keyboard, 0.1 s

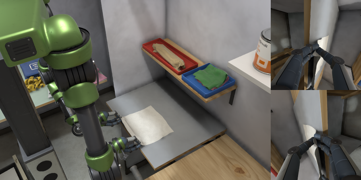R -62 1069 843, 75 49 44, -45 87 -20, 0, tips 0 -7 146, 12 3 147, -12 3 148. L -169 1070 1027, 75 50 44, 43 -87 25, 0, tips 0 8 146, 12 0 146, -12 -5 148. Base. Camera 1997, -4 64 77, 100 7 0

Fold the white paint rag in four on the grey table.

L> a1 f1
